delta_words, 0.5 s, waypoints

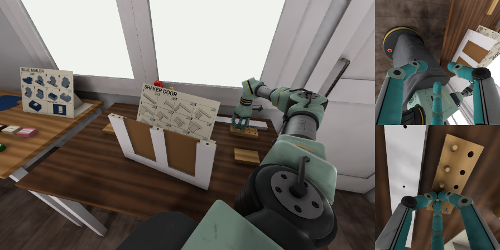R 301 511 642, 0 100 0, -48 0 -88, 3, tips 0 -9 146, 9 5 146, -8 5 146. L -445 210 -40, 38 82 43, -40 -27 87, 46, tips 0 31 146, 27 -15 146, -27 -16 146. Base. Head -48 38. Camera 548, 0 62 79, 100 0 0

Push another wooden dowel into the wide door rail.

R up 11 close 3t500505497i492495495m508496496 L right 0 close 1t500501500i500500500m500500500 B500500500 E501500
